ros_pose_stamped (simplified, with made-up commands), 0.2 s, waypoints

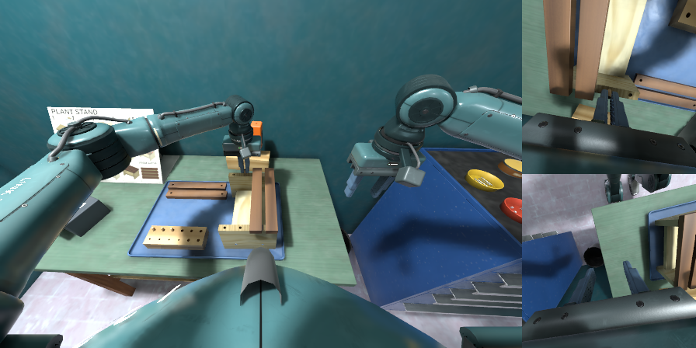R 367 -236 246, 0 1 -100, 1 100 1, 50. L 542 55 152, 1 -1 -100, 3 100 -1, 6. Base. Head 0 45. Camera 110 0 560, 71 0 -71, 0 -100 0
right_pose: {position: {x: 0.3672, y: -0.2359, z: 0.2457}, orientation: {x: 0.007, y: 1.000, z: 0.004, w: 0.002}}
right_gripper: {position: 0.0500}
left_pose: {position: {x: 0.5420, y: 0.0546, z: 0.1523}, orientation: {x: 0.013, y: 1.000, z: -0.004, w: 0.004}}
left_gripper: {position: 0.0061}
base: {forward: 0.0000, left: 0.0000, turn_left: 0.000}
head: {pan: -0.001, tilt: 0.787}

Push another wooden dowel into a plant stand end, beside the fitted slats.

right_pose: {position: {x: 0.3677, y: -0.2358, z: 0.2458}, orientation: {x: 0.007, y: 1.000, z: 0.004, w: 0.002}}
left_pose: {position: {x: 0.5421, y: 0.0546, z: 0.1523}, orientation: {x: 0.013, y: 1.000, z: -0.004, w: 0.003}}
left_gripper: {position: 0.0002}
